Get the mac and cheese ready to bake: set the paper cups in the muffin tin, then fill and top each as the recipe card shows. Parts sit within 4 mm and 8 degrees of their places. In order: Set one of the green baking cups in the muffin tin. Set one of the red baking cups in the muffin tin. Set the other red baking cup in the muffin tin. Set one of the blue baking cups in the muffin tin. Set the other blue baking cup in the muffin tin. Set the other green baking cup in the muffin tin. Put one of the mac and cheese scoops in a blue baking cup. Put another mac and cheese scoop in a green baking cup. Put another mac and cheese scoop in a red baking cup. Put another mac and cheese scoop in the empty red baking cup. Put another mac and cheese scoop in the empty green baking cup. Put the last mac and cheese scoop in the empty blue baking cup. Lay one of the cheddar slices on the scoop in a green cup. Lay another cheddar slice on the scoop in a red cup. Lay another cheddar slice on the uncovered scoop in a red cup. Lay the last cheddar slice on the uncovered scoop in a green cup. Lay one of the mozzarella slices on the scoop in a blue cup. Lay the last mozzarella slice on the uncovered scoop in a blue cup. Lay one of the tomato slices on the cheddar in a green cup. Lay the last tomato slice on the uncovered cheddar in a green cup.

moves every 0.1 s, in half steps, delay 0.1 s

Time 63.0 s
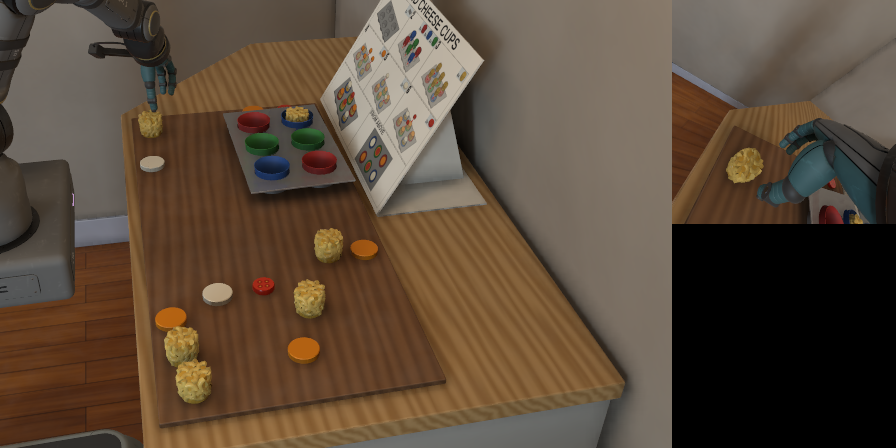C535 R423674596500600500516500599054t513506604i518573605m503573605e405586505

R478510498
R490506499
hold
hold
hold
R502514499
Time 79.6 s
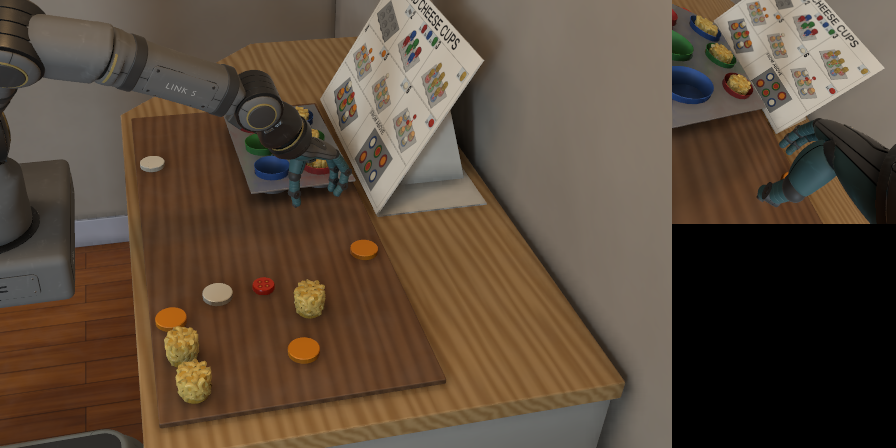C535 R495673515500600500584500554054t512506605i518572605m503573605e406597474

R499500371500528500500
R497500377500524500500
R498502390499518502500
R498504404499514502500
R500506423
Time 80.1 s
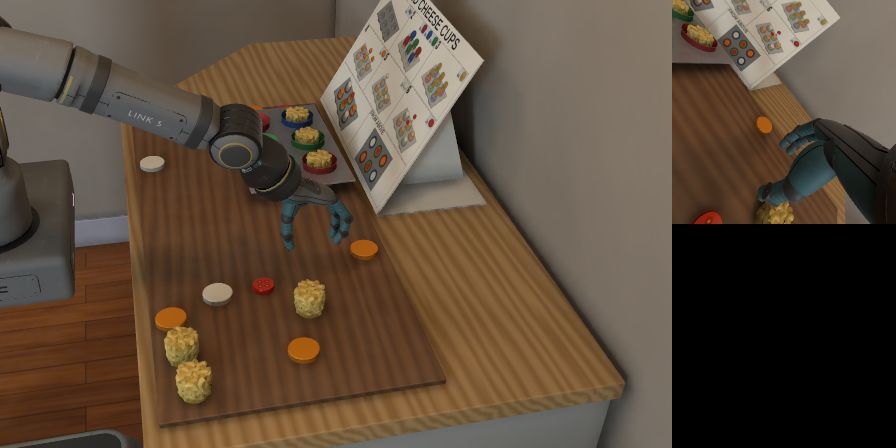C535 R494674487500600500593500536054t512506605i518572605m503573605e399597468

R498508437
R499510456
R501510473
R501508488
hold
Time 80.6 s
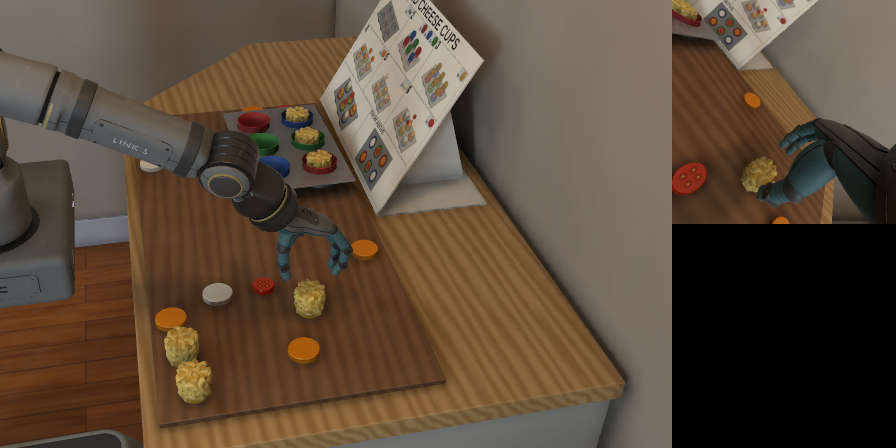C535 R494675474500600500594500533054t512506605i518572605m503573605e397601463

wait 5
R501500502
hold
hold
hold
R500514500
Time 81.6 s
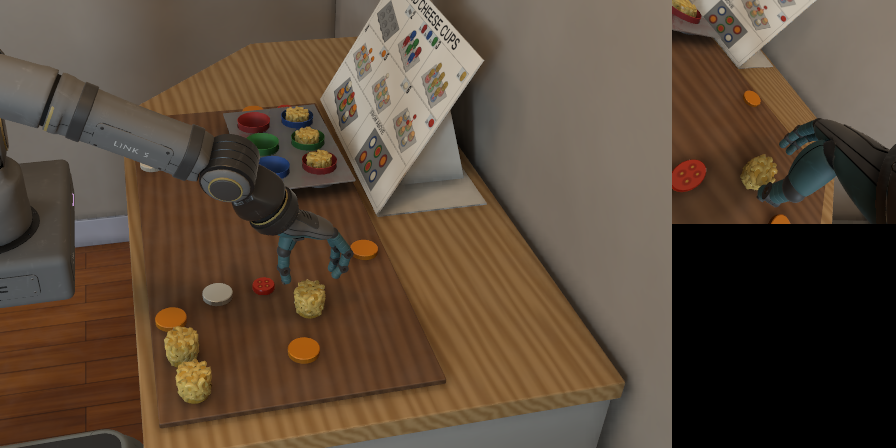C535 R494676473500600500594500533054t512506605i518572605m503573605e397601463

R499528502
R499536502
R500532500t501502500i500497500m500497500
R500520500t501508500i500491500m500492500
R500510500t500511500i500488500m500488500
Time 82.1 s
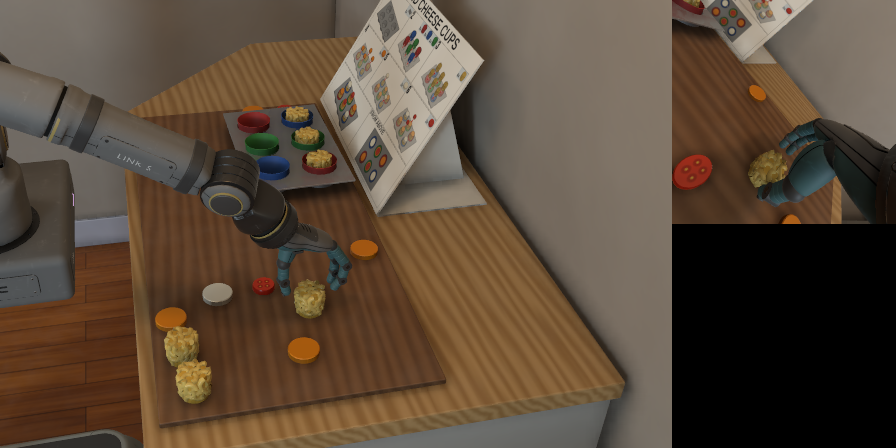C535 R494682474500600500594500533052t512507605i518571605m503571605e399603462

Rt500511500i500488500m500488500
Rt500509500i500495500m500495500
Rt500501500i499499500m500500499
Rt501505499i499497499m500499499
Rt501506498i499496499
Rt500508499i500493499m500496500
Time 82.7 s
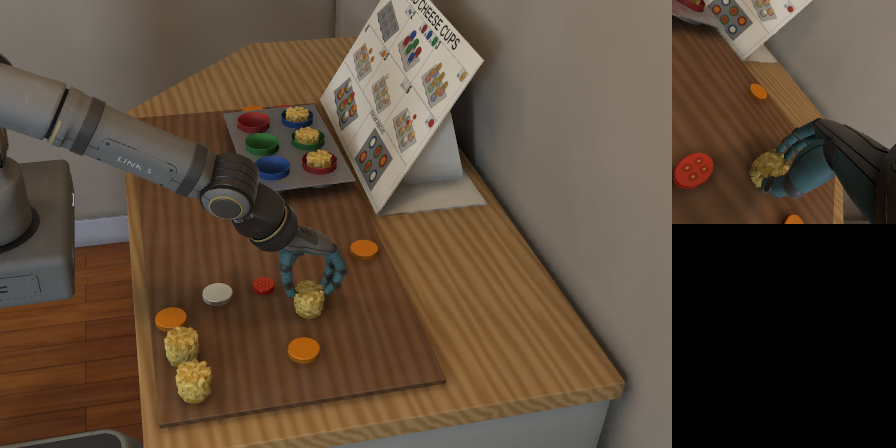C535 R494682474500600500594500533036t513514605i518563606m503563605e399603461

hold
Rt500506499i500494499
Ri500495499
R500498500
R500480500
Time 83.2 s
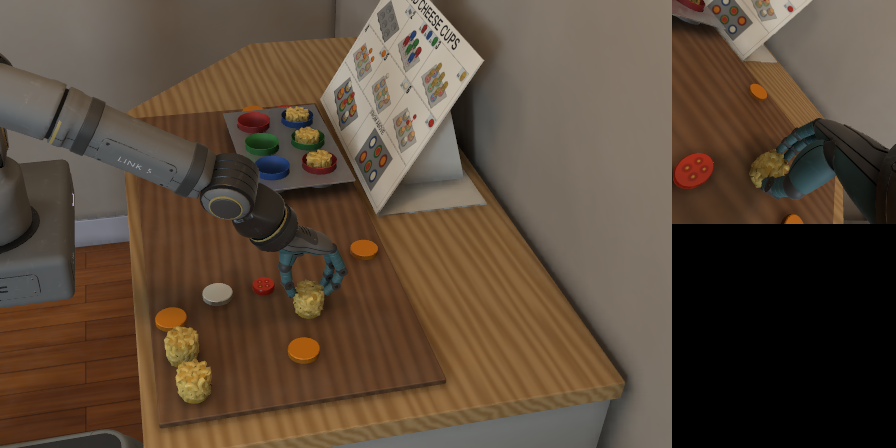C535 R494682474500600500594500533035t513514605i518561605m503562606e399603461

R500458508
R493436533498494499500
R487428565498488499500e477466525
R477442595500480500500
R474460613500476500500
